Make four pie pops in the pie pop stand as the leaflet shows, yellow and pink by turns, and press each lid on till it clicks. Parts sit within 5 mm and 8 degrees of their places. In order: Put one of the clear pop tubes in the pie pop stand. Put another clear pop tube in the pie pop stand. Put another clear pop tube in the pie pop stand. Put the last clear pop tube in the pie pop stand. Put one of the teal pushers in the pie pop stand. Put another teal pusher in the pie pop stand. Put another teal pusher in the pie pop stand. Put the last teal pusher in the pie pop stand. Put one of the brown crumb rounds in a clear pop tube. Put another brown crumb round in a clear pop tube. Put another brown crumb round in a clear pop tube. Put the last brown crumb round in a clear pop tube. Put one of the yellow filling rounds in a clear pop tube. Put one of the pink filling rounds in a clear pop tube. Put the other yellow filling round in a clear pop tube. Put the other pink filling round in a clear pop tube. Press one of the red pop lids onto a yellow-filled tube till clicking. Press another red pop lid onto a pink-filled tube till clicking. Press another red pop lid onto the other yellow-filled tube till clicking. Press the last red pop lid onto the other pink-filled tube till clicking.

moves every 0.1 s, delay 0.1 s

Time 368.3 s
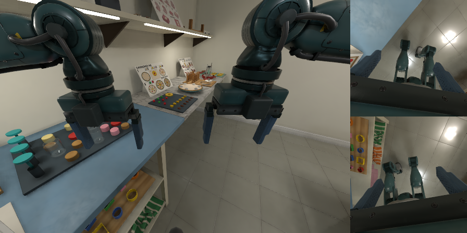C531 R532550299499600500600501500110e604507277 L464553297500600499600500500110e392511278 E500531

B502499500
B502499500
B502499500
B503499500
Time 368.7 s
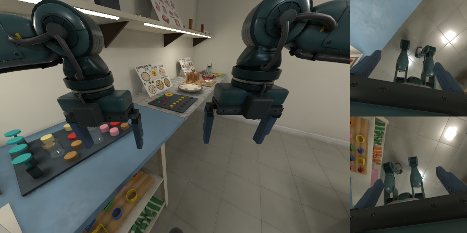C531 R532550299499600500600501500110e603507277 L464553297500600499600500500110e392511278 E500531

B503498500
B503498500
B503498500
B503498500
